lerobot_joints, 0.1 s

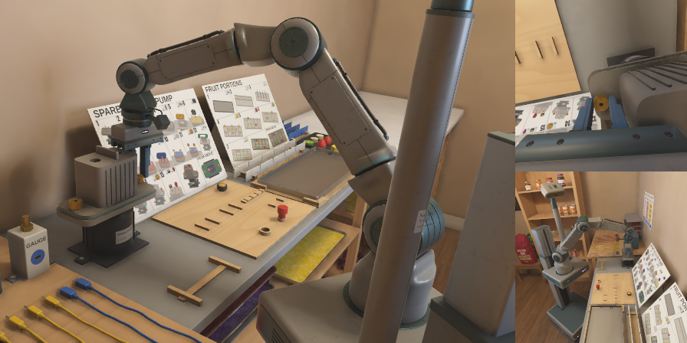R joints -20 40 30 77 -20 69 -155, 526 364 151, 0 -1 -100, -46 89 -1, 24. Torso joints 449. Base. Camera -482 594 563, 82 -44 -35, -44 -89 9
{"j1.pos": -19.7, "j2.pos": 39.5, "j3.pos": 30.2, "j4.pos": 77.4, "j5.pos": -20.4, "j6.pos": 68.5, "j7.pos": -155.5, "grip.pos": 22, "t1.pos": 448.6, "forward.pos": 0.0, "left.pos": 0.0, "turn_left.pos": 0.0}

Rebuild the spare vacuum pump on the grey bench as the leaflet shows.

{"j1.pos": -19.7, "j2.pos": 39.5, "j3.pos": 30.2, "j4.pos": 77.4, "j5.pos": -20.4, "j6.pos": 68.6, "j7.pos": -155.5, "grip.pos": 0, "t1.pos": 448.6, "forward.pos": 0.1, "left.pos": 0.1, "turn_left.pos": 0.0}
